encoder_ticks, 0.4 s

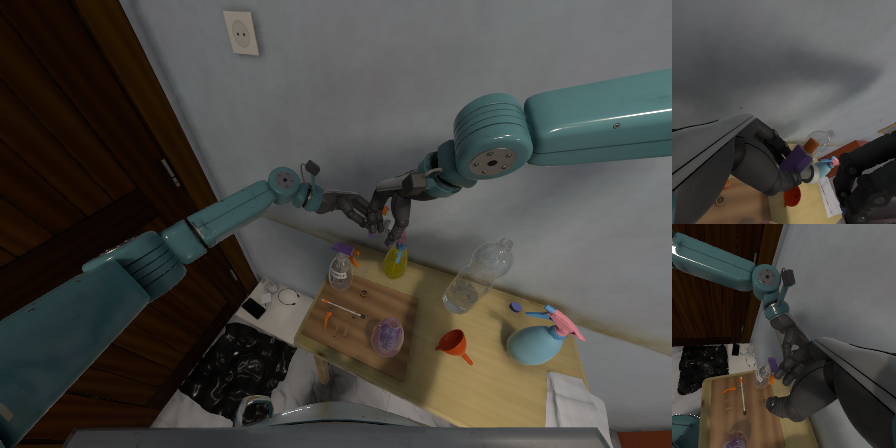R joints 124 41 -117 124 88 -50 67, 385 -90 428, -25 13 -96, 91 37 -18, 26, tips 15 27 124, 24 67 125, 6 68 125. L joints 62 16 -66 69 113 -53 32, 467 -88 372, -62 -74 -27, -77 53 35, 17, tips 15 -28 125, 21 -60 125, 4 -60 125. Torso joints 485. Base. Head 0 46. Camera 104 0 743, 70 0 -72, 0 -100 0
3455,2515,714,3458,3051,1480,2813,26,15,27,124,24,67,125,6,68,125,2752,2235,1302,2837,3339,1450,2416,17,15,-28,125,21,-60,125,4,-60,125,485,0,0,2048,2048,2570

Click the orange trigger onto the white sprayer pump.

3324,2450,690,3467,2882,1586,2737,26,15,27,124,24,67,125,6,68,125,2759,2234,1301,2836,3335,1457,2438,2,16,-50,118,20,-48,121,5,-51,122,485,0,0,2048,2048,2570
